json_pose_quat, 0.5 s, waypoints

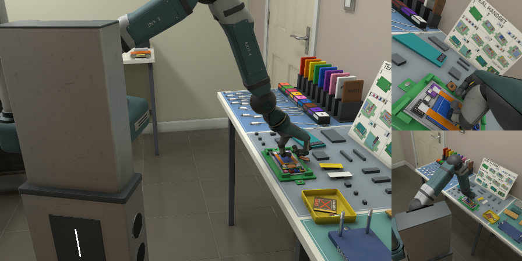R 291 -512 19, 8 2 -100, 28 -96 0, 6, tips 17 32 107, 18 62 108, 7 44 74. Base. Camera -829 -454 573, 90 21 -38, 21 -98 -3
{"arm": {"position": [0.291, -0.512, 0.019], "rotation": [0.006, -0.989, -0.139, -0.041], "gripper": 0.006, "thumb": [0.017, 0.032, 0.107], "index": [0.018, 0.062, 0.108], "middle": [0.007, 0.044, 0.074]}, "base": [0.000, 0.000, 0.000]}

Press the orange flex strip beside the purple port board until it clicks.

{"arm": {"position": [0.287, -0.496, 0.014], "rotation": [0.034, -0.987, -0.155, -0.025], "index": [0.018, 0.061, 0.108]}}
